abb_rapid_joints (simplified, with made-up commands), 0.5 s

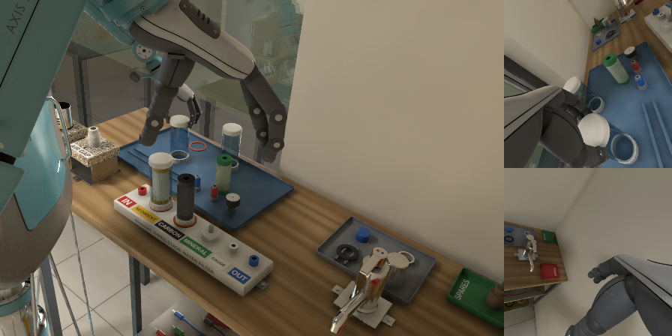R joints 98 55 -43 110 79 -115 45, 418 -302 544, 0 0 -100, 100 -1 0, 96, tips 15 -12 123, 21 106 124, 4 106 125. L joints 58 103 -94 106 100 -15 -17, 318 520 136, 0 0 -100, -98 17 0, 49, tips 16 -16 124, 24 -80 125, 6 -79 125. Torso joints 448. Base. Camera 425 -706 771, 8 84 -53, 99 -3 10
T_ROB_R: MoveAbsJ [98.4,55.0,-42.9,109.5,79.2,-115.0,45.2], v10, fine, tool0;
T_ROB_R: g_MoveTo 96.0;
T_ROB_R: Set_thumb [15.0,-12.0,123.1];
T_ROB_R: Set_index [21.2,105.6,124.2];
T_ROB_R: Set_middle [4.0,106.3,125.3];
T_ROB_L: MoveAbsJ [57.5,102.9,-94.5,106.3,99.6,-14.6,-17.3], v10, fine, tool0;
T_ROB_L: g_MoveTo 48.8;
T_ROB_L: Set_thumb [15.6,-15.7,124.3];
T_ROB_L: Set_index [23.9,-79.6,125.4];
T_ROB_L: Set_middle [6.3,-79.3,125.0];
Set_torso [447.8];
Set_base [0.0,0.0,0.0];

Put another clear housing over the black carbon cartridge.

T_ROB_L: MoveAbsJ [63.5,104.3,-90.7,117.6,60.4,-27.6,33.5], v150, fine, tool0;
T_ROB_L: g_MoveTo 34.1;
T_ROB_L: Set_thumb [18.4,-52.0,113.2];
T_ROB_L: Set_index [21.9,-60.9,121.6];
T_ROB_L: Set_middle [6.0,-59.5,119.1];
